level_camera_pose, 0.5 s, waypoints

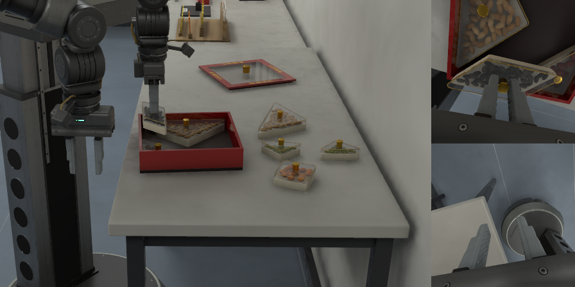R -238 579 1201, 0 100 0, -100 0 3, 38. L -136 582 1549, 0 100 0, 13 0 -99, 15. Base. Camera 691, 1 40 92, 100 -2 0
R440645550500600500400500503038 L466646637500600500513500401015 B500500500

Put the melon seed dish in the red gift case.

L466648637500600500512500401009
